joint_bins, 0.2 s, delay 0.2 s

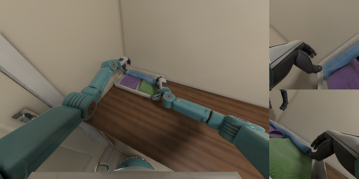R joints 49 33 -71 84 -37 -49 110, 653 -178 856, 69 11 -72, 72 -17 67, 21, tips 15 29 124, 21 65 125, 4 65 125. L joints 63 -5 -13 39 -149 30 157, 768 56 930, 45 -23 -87, -80 34 -50, 43, tips 15 -18 125, 21 -76 125, 4 -76 125. Torso joints 301. Base. Head 0 49. Camera 149 0 1354, 66 0 -75, 0 -100 0

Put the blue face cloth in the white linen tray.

128 134 129 136 132 126 124 92 128 126 128 128 131 128 128 130 128 128 128 128 128 128 128 128 116 128 128 128 128 128 128 128 128 128 128 128 128 128 128 128
